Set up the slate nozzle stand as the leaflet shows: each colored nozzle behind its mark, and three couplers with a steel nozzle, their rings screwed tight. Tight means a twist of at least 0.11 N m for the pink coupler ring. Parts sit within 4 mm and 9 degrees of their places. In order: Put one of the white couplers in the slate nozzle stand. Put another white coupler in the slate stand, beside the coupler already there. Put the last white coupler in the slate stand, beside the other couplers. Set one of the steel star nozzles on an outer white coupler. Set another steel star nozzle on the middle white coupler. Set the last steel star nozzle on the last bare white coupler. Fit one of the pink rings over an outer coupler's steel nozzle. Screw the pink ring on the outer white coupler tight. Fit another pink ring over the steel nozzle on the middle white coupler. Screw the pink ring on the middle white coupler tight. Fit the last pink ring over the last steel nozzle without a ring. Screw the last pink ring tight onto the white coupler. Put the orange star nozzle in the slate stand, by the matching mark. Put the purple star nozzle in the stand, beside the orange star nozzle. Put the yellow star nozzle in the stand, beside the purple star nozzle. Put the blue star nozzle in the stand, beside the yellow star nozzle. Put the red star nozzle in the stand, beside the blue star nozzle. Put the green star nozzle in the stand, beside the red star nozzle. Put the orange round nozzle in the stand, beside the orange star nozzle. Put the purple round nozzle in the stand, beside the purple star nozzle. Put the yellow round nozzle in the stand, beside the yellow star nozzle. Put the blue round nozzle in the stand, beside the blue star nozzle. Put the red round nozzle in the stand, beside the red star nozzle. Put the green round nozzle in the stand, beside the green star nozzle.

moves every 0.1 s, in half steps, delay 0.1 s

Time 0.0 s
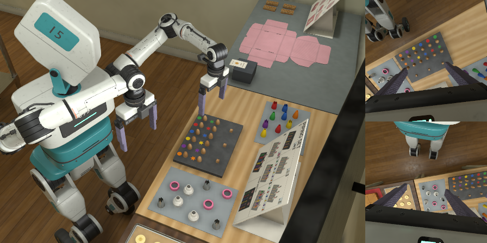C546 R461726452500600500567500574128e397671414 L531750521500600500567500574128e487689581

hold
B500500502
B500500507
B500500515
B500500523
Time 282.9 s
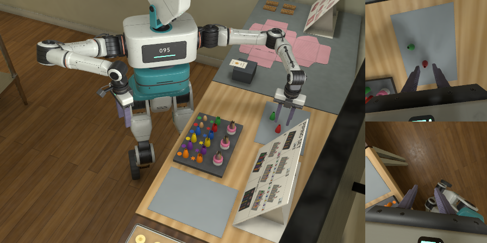C546 R439764511500600500447500585057e368696536 L619789535499600500592501461042e611721609

hold
hold
hold
L496520501
L491542501
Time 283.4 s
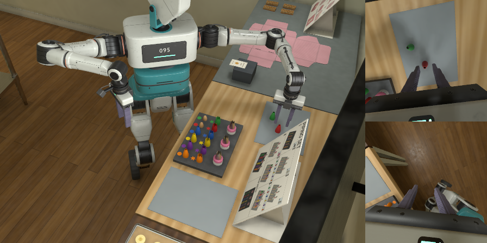C546 R439764511500600500447500585057e368696536 L619791535500600500592500461042e611722609

L494554500
L498552499e502504494
L499538502e501502498
L498520499e503502499
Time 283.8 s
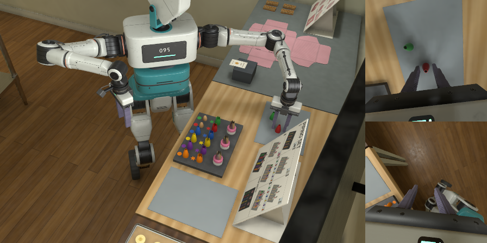C546 R439764511500600500447500585057e368695536 L618802535500600500592500461042e611723609

L498510499
hold
hold
hold
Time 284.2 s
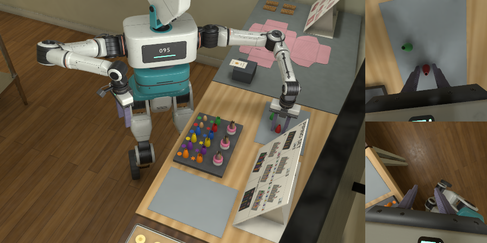C546 R439764511500600500447500585057e368696536 L618805535500600500592500461042e611724609

L500500500500500500460
L500500500500500500460
L500500500500500500460
L500500500500500500465
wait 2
L500490500
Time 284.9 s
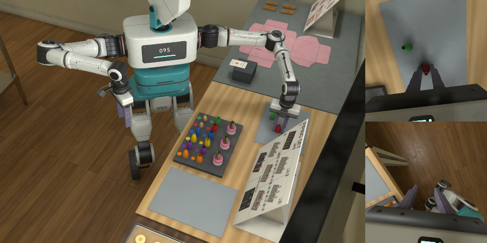C546 R439764511500600500447500585057e368696536 L617805535500600500592500461027e611724609

L500472500
L492446499
L478424501
L461416501
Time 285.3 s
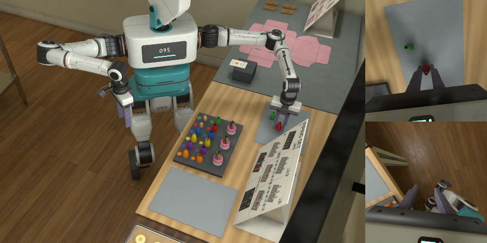C546 R439764511500600500447500585057e368696536 L617798535500600500592500461027e611723610

L442424503
L422442505
L410462505
L402478502e498488482
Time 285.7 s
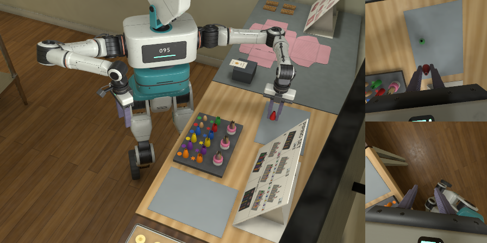C546 R439764511500600500447500585057e368696536 L604782536501600500592499461027e611720610

L399492503e497488478
L397498505e495486471
L398500503e494492462
L398500503e492494455
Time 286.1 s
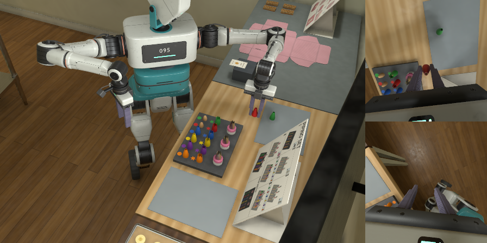C546 R439764511500600500447500585057e368696536 L582779537501600500592499461027e610718605

L397502505e488488449
L398502503
L398500503
L399502505
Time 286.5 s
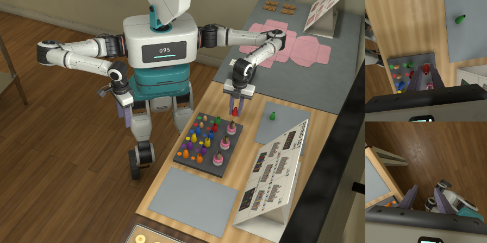C546 R439764511500600500447500585057e368696536 L559779537501600500592499461027e608715594

L399504503
L404512503e460486427
L410526503
L427534502
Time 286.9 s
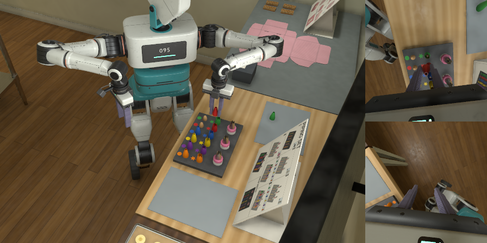C546 R439764511500600500447500585057e368696536 L537780538501600500592500461027e600712577

L453540503
L474540502
L487532500
L496522499
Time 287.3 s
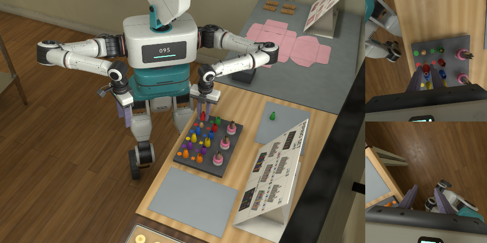C546 R439764511500600500447500585057e368696536 L525788539500600500592500461027e594715567

L498514499
L500508500
hold
hold
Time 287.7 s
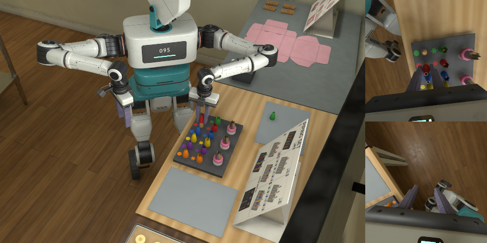C546 R439764511500600500447500585057e368696536 L524792539500600500592500461027e593717567

hold
L500516500
L500530500
L500532500
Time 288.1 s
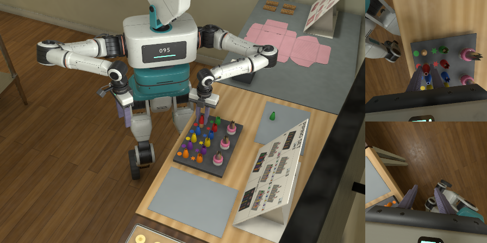C546 R439764511500600500447500585057e368696536 L524795539500600500592500461027e593718567

L499528502
L500520500
L500514500
L500508500
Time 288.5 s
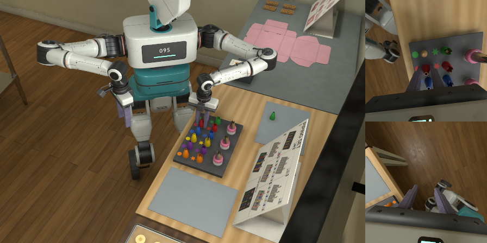C546 R439764511500600500447500585057e368696536 L524800539500600500592500461027e593721566

hold
hold
L500502500500500500515
hold
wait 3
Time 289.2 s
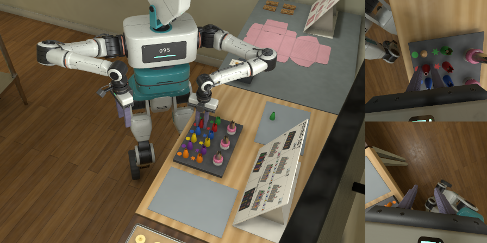C546 R439764511500600500447500585057e368696536 L524801539500600500592500461030e593721566

hold
L500492500
L500474500
L508448501e505466510
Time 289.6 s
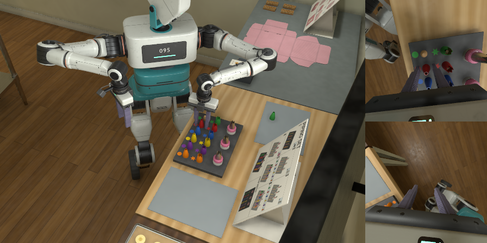C546 R439764511500600500447500585057e368696536 L524799539500600500592500461042e593721566

L518426504
L539426509
L568444513
L587468517
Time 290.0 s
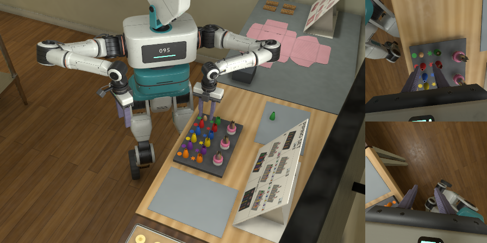C546 R438764511500600500447500585057e368696536 L531784540500600500592500461042e597714572

L595486520
L597496519501500498500
L599500519
L599500519
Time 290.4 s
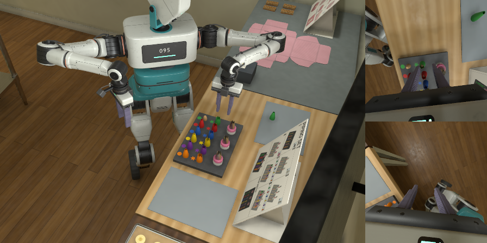C546 R439764511500600500447500585057e368696536 L552781544499600500592500461042e607716592

L597500519
L597500519
L599500519
L599500519
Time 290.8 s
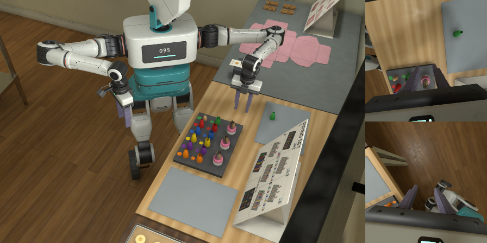C546 R439764511500600500447500585057e368696536 L574781549499600500592501461042e611720612

L597500519
L597502519
L599504519
L593512519
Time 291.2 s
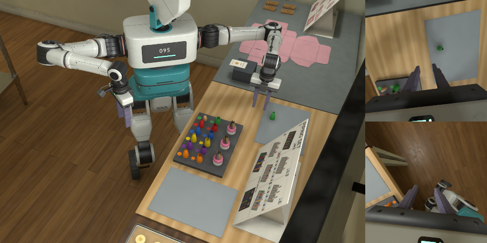C546 R439764511500600500447500585057e368696536 L596782553499600500592500461042e611723625

L585522517
L569530513
L544534507
L522532503
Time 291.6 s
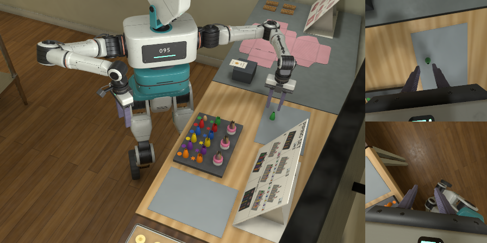C546 R439764511500600500447500585057e368696536 L613787557500600500592500461042e610724631

L508522501
L502510501
L500504500
hold
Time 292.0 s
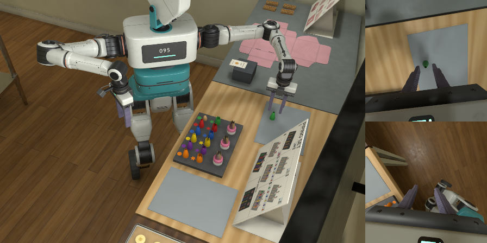C546 R439764511500600500447500585057e368696536 L615791557500600500592500461042e610724632

hold
hold
L498520499
L498544499
L499554502
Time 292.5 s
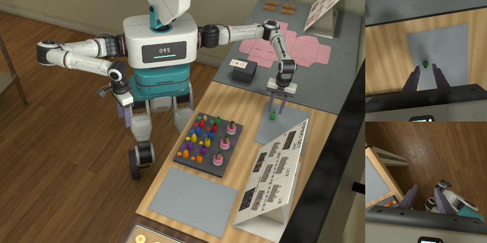C546 R439764511500600500447500585057e368696536 L615793557500600500592500461042e610724631

L499552502
L500538500
L501520498
L500508500
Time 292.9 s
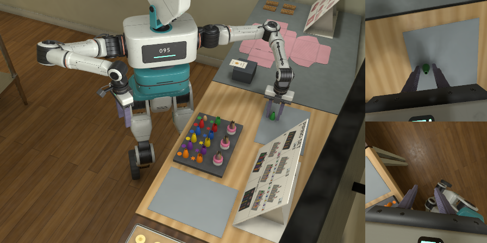C546 R439764511500600500447500585057e368696536 L615804557500600500592500461042e610724631

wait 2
L500500500500500500460
L500500500500500500460
L500500500500500500460
hold
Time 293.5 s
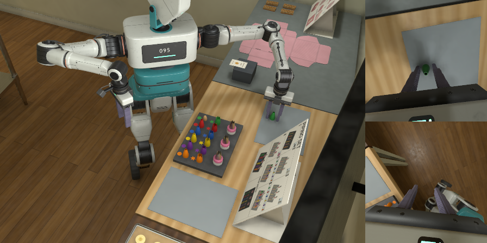C546 R439764511500600500447500585057e368696536 L615805557500600500592500461042e610724631

L500500500500502500461
hold
L498490499
L496470501
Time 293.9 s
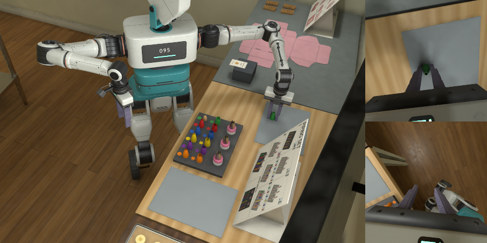C546 R439764511500600500447500585057e368696536 L615805557500600500592500460027e610724631

L481446500
L459428496
L434432494
L413450493
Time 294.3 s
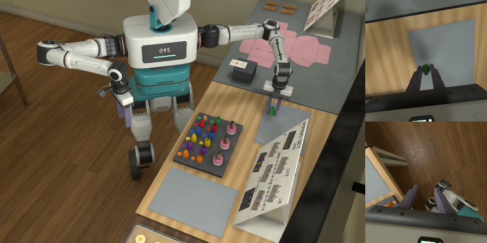C546 R439764511500600500447500585057e368696536 L610794557501600499592499460027e610724632

L401470493
L395484491
L393496491
L393500493
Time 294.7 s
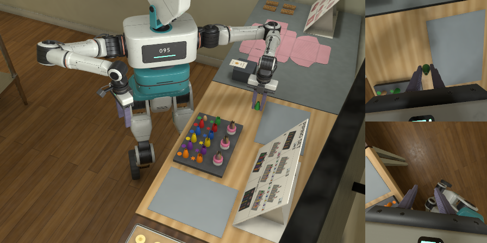C546 R439764511500600500447500585057e368696536 L589786555501600500592499460027e611723626

L393500493e503492437
L393500491e498490425
Re499500502 L393502491e494490413
L393502491e486488404
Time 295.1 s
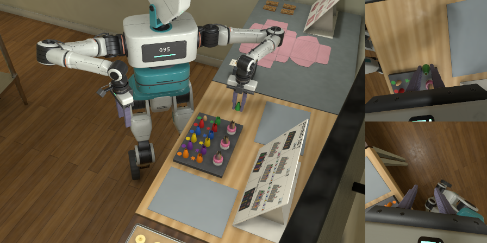C546 R439764511500600500447500585057e368695536 L565785553501600500592499460027e611722612

L395500491
L397500492
L409506494
L428514494
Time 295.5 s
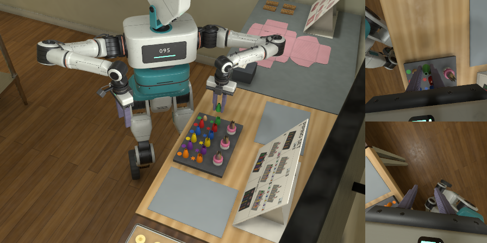C546 R439764511500600500447500585057e368696536 L542786551501600500592499460027e606719588

L451520496
L471524498
L485522499
L494514498
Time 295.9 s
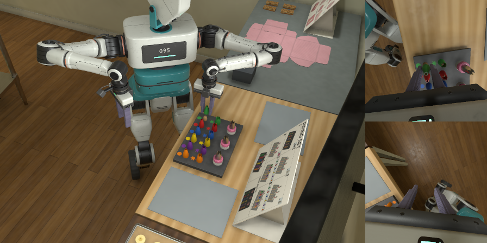C546 R439764511500600500447500585057e368695536 L530790550500600500592500460027e600721576

L499506497
L500502500
hold
hold
L502516501
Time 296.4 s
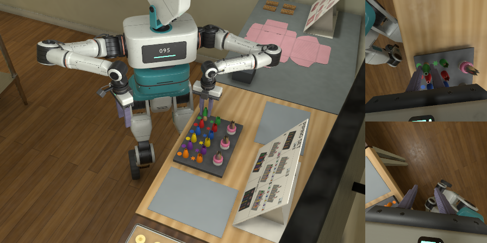C546 R439764511500600500447500585057e368696536 L529792550500600500592500460027e600722575

L502532501
L502534501
L500528500
L501522498
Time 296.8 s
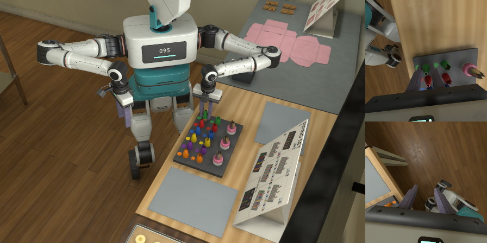C546 R439764511500600500447500585057e368696536 L529797550500600500592500460027e600725575

L500516500
L500508500
hold
hold
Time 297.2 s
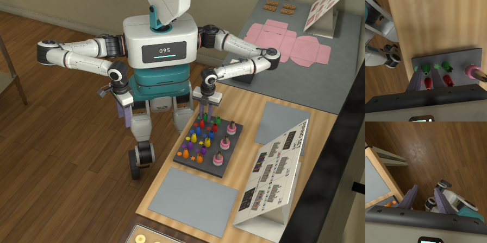C546 R439764511500600500447500585057e368696536 L529800550500600500592500460027e600727575

L500502500500500500515
hold
hold
hold
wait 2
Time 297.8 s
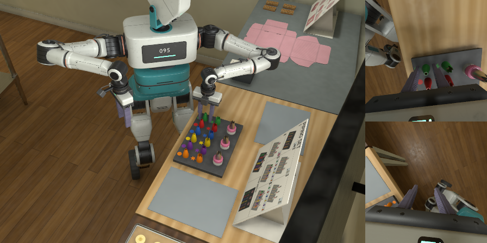C546 R439764511500600500447500585057e368696536 L529801550500600500592500460042e600727575

L499492502
L499476502
Re500498500 L500452500e500470500
L500426500e501454503
L500414500
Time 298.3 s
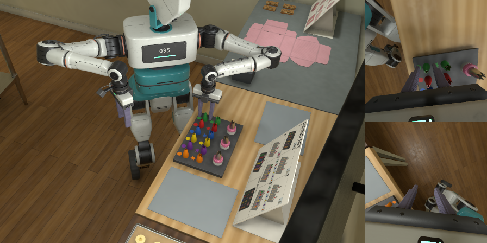C546 R439764511500600500447500585057e368695536 L529795550500600500592500460042e600723575

L500414500
L500426500
L500444500
L500464500
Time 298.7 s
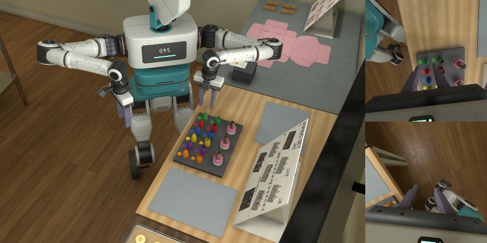C546 R439764511500600500447500585057e368695536 L529776550500600500592500460042e600714576

L500480500
L500490500
hold
hold
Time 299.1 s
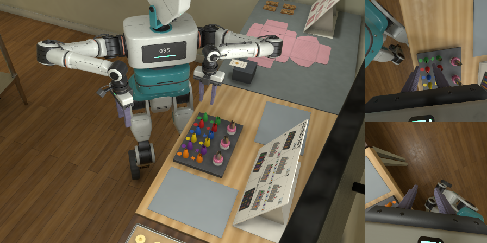C546 R439764511500600500447500585057e368695536 L529771550500600500592500460042e599712576

hold
hold
hold
hold
